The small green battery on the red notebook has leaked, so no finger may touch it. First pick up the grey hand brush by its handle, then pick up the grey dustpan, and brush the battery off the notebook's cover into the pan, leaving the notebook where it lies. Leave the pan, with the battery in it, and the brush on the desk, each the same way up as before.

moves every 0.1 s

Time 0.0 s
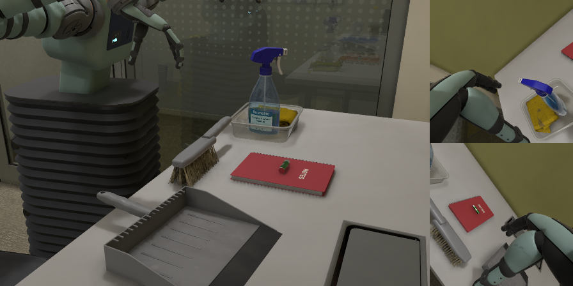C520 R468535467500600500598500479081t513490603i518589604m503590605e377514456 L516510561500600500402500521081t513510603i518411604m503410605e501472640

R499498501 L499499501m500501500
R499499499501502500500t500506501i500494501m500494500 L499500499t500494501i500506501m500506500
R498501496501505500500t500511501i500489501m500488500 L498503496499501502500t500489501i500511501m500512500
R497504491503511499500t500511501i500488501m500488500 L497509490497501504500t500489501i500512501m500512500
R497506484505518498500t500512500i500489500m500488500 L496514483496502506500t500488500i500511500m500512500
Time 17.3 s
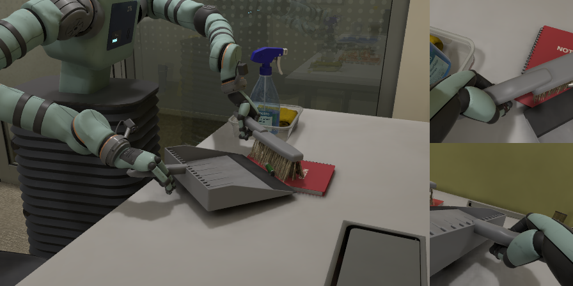C520 R476592442562579505554462425000t512539601i517536603m504537603e368540464 L516588503480576438425448460000t512459601i518458605m503463601e493526593

L482496495499505500500e497498495
L482495495499506500500
L482495495499507499500
L482495495499507499500
L482495496499506500500
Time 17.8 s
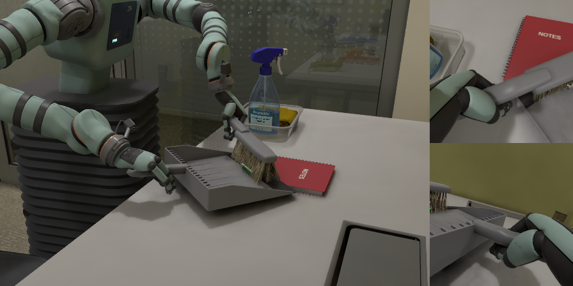C520 R476592442562579505554462425000t512539601i517536603m504537603e368540464 L506587500473576441420448469000t512459601i518458605m503463601e492525591

L483496496499506500500
L486497496499505500500
L489497498499504500500
L493497500
L497497501
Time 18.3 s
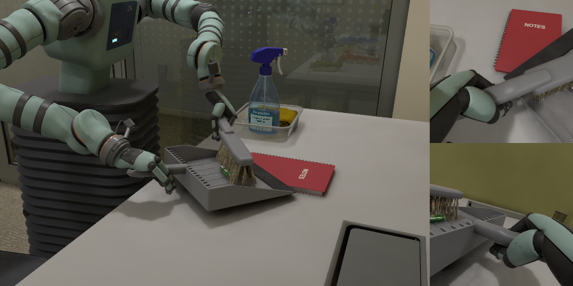C520 R476592442562579505554462425000t512539601i517536603m504537603e368540464 L499586498468576443418447476000t512459601i518458605m503463601e491525590

hold
Rt512528482
Ri497476482
L499497501
R499497501501500499500 L499495501
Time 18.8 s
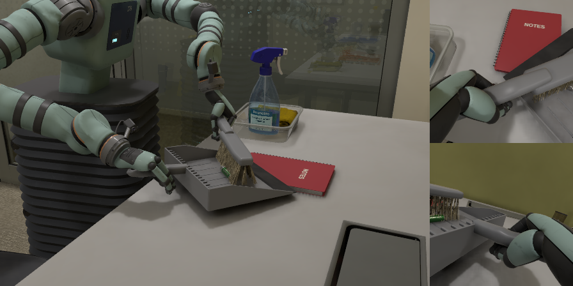C520 R476592442562579505554462425000t512539601i517536603m504537603e368540464 L499586497468576443419447476000t512459601i518458605m503463601e491525590

R499497501501500498500 L499492502
R498497502501500497500 L499487502e501489498
R497497502502500496500 L499483501e501483498
R498497501502501497500 L499481501e501485497
R499497500501502498500 L499480502500501500500
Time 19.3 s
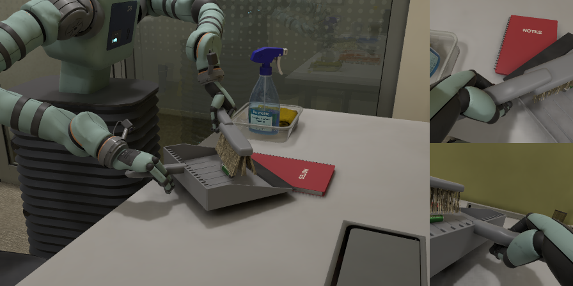C520 R476592442565576506552462424000t512539601i517536603m504537603e366543466 L499580497468576443418447476000t512459601i518458605m503463601e491519590

R501497498500505498500 L500476503499503500500
R502497496500507499500 L499474504499504500500
R503497495501508499500 L499477505499505500500
R503497493501510499500 L498483505499506500500
R504498492500512499500 L498490505499507500500
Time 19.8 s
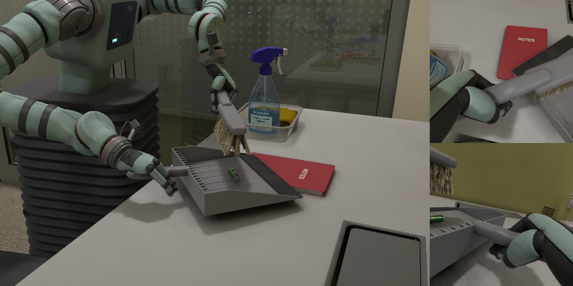C520 R478592439566575498541462417000t512539601i517536603m504537603e368547467 L499569499463576446417447482000t512459601i518458605m503463601e494513593

R504498491500514500500 L497496506500508499500
R505497489500515500500e515517501 L498498507500510499500
R506497488500516499500e518520503 L498499507499511500500
R506497488500517499500e520524506 L497500508499512501500
R506497489500517499500e522525507 L497499508499512500500
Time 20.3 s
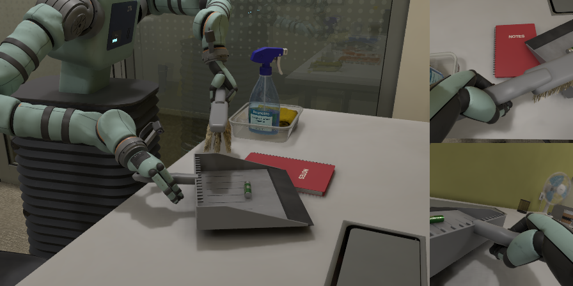C520 R481592431562576479516462409000t512539601i517536603m504537603e376557469 L497569502454576454415447498000t512459601i518458605m503463601e497514597

R505498490500516499500 L497500508499511500500
R505498491500514500500 L497501507499510500500
R504498492500512500500 L498503506499509500500
R503498494499509499500 L498506506499509500500
R502497497499505499500t513528482i497476482 L497511506500508500500
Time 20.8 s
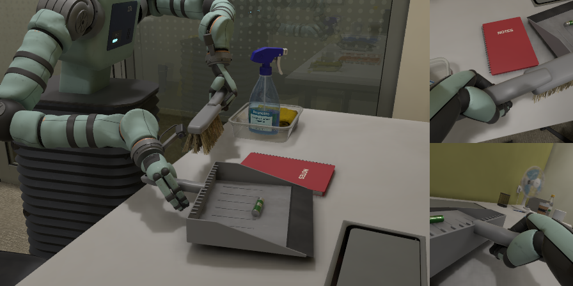C520 R483593425554576465493462408000t512539601i517536603m504537603e386567473 L496572505446576464416447515000t512459601i518458605m503463601e499518600

R500498500500502499500 L497517506500507500500
R499499501500501499500 L497521505499507500500
R499500501 L498523505499507500500
R499500501 L498521505500506500500
R499501501 L498518504500504500500i496532477
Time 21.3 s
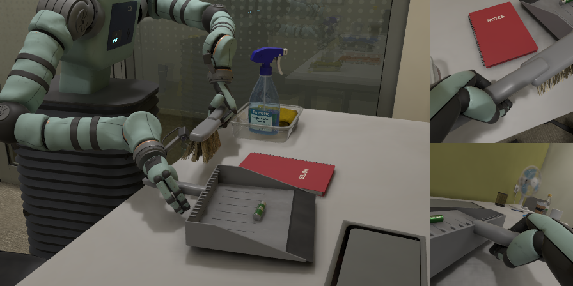C520 R484594425554576463492461408000t512539601i517536603m504537603e387569474 L495584508441576471419447525000t512459601i518458605m503463601e499527601

R499502501 L498513502
R499502501500501500500 L498509501
R500501501 L499506501499501500500
R500500502500500500500 L499504502
R500500502 L499503502
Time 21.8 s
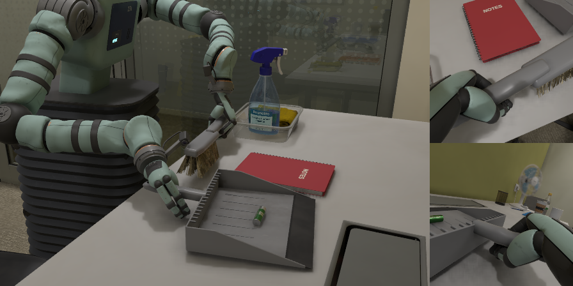C520 R484596425553576463492462408000t512539601i517536603m504537603e388569474 L495591508441575472420446526000t512459601i518459604m503463601e497531601

L499501502
hold
L499498501
hold
hold
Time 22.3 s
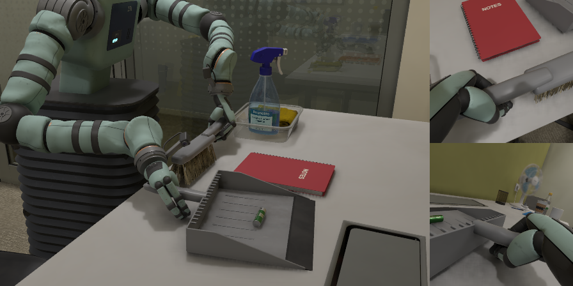C520 R484597425553577464492462408000t512539601i517536603m504537603e388569474 L495592508441576473420446526000t512459601i518460604m503463601e497532600

L499498502499500498500
L498498502498500497500
L496499503498500495500
L496500503498500493500
L497499502498500494500
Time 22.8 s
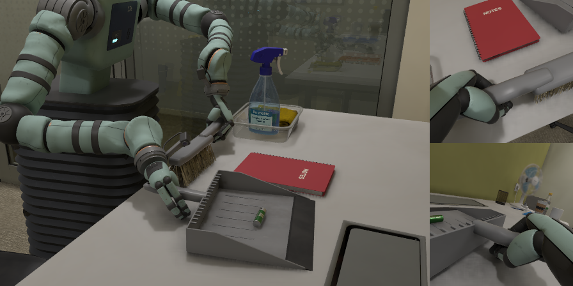C520 R484597425553577464492462408000t512539601i517536603m504537603e388570474 L494592508447580471416453527000t512459601i518460604m503463601e498531601

L497498502498500496500
hold
hold
hold
R499498501500500500500t508515493i498487492m500495497 L499498501500500500500t504489495i498516491m500502499
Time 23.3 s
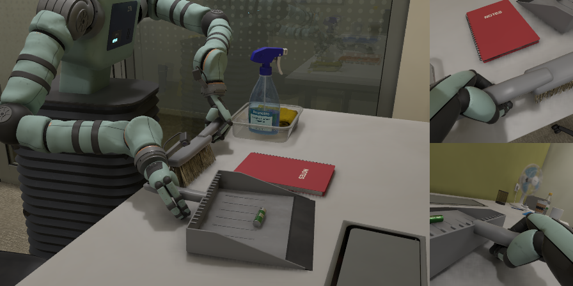C520 R484597425553577464492462408000t512539601i517536603m504537603e388570474 L494593509450581471414457527000t512459601i518460604m503463601e498530602

Rt500501500i500499500m500499500e502497497 Lt501500500i500501500m500501500
R499498501t500499500i500501500m500501500 Lt500501500i500499500m500499500
Rt500499500i500500499m500502500 Lt500502500i500500499m500498500
Rt500498499i499499498m500503500 Lt499502500i500501498m499496500
Rt500498500i500503500m500504500 Lt499504501i500500499
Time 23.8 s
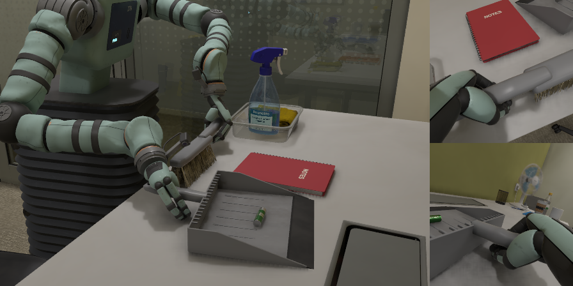C520 R484597425553577464492462408000t512536602i518540605m504539603e388569474 L494593508450581471414457527000t513460600i519455605m503462600e498530601

Rt500489501i500512499m500510501 Lt499515503i500491500m498487503
Rt501479502i500522498m500520502 Lt499527504i501485500m498482504
Rt502470502i500527497m500522502 Lt500530503i499481500m500477504
Rt501478501i500520500m500517501 Lt501518501i499485500m501482502
Rt500481501i500510502m499511501 Lt501507500m502488501
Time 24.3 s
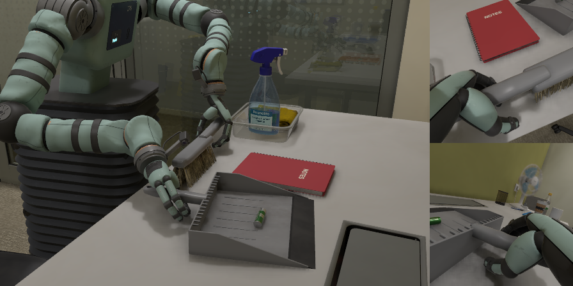C520 R484596425553576463492462408034t515517603i518565603m504561605e388569474 L494592509450581471414457527037t512487604i518436605m502439605e498530601

Rt498484500i500502502
Rt496484500
Rt495485500
R500502501t494485500
Rt493486500
Rt492485500
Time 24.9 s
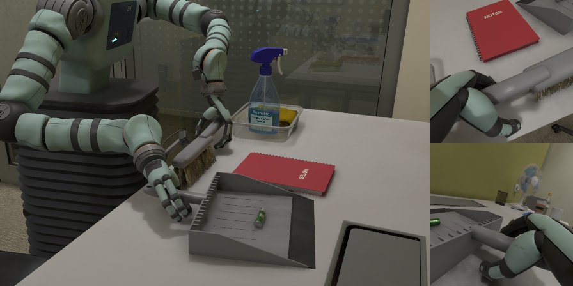C520 R484596425553576464492462408043t516511604i518567605m503567606e388568473 L494592509450581471414457527042t513488604i518433605m503433605e498530601

hold
R500503502t491485499
R500503502t491485499
R500502503t490485498
Rt490484498
R499501502t489485498
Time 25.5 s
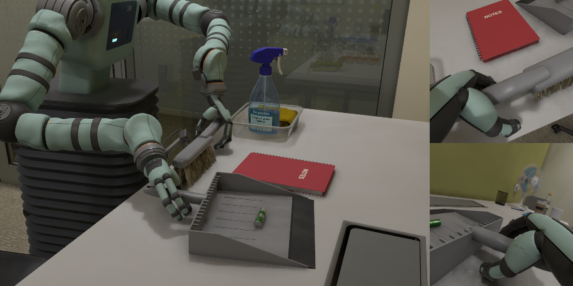C520 R484595425553576464492462408044t515510605i518567605m503567606e388569473 L494593509450581471414457527042t513488604i518433605m503433605e498530601

R499501502
R499501503t490488498
R499501503
R499500503t491490497
R499499502t491492498
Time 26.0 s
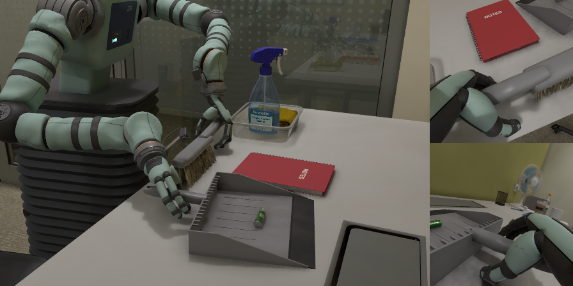C520 R484594425553576464492462408048t512506604i518567605m503567606e388569474 L494593509450581471414457527042t513488604i518433605m503433605e498530601

R499498502t493494498
R499497503t494496498
R499497503t497499499 L500497501
R500495503t499502499 L501495501
R500492504t501504500 L502491500
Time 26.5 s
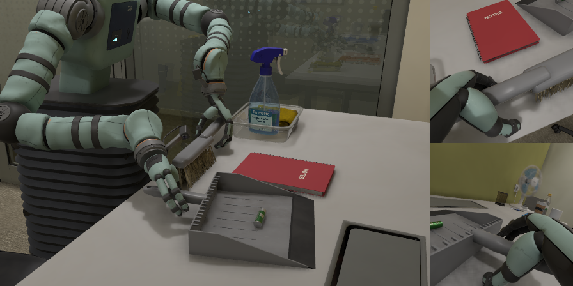C520 R484593426553577464492462408051t506503602i518567605m503567606e388569474 L494592508450581471414457527042t513488604i518433605m503433605e498530601

R500488505t505506501 L504487500
R499484506t506507502 L507483499e501489497
R500482508 L508481499
R500481508e502498497 L508479499
R499478507e502497497 L508479498
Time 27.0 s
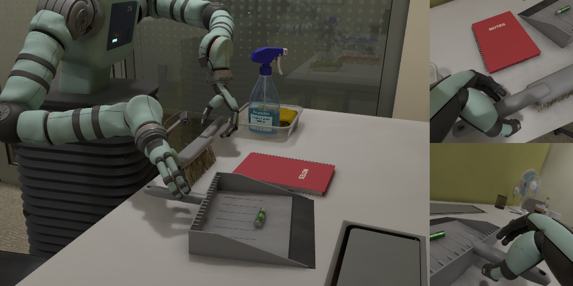C520 R484586429553577464492462408043t512511604i518567605m503567606e388569473 L498583507450581471414457527042t513488604i518433605m503433605e499524601

R496473504e500496496 L507476498
R492466499e498492494 L505470499
R489464496e496490492 L504466500
R488466495e496489492 L501464501
R490473495e497492494 L499470502
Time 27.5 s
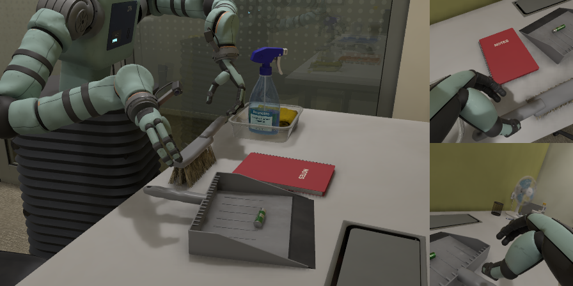C520 R480569428553577464492462408043t512511604i518567605m503567606e386564470 L501568506450581471414457527042t513488604i518433605m503433605e500516601

R494481497e500494496 L499478501
R497489499e501497497 L499488501
hold
hold
hold
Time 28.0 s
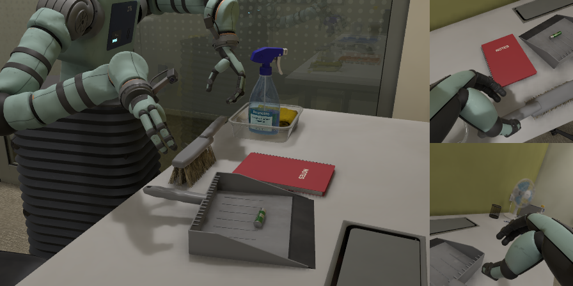C520 R478564427553577464492462408043t512511604i518567605m503567606e385563469 L501562506450581471414457527042t513488604i518433605m503433605e500512601

hold
hold
hold
hold
hold
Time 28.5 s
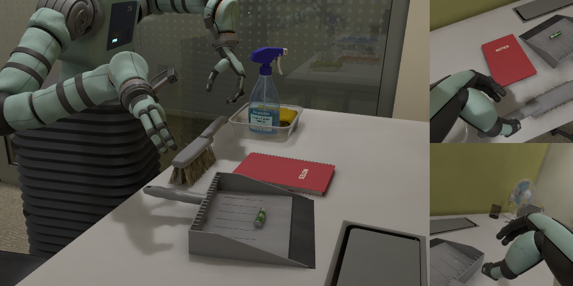C520 R478564427553577464492462408043t512511604i518567605m503567606e385563469 L501562506450581471414457527042t513488604i518433605m503433605e500512601

hold
hold
hold
hold
hold
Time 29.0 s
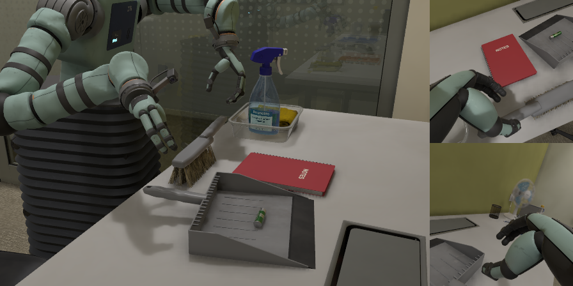C520 R478564427553577464492462408043t512511604i518567605m503567606e385563469 L501562506450581471414457527042t513488604i518433605m503433605e500512601

done
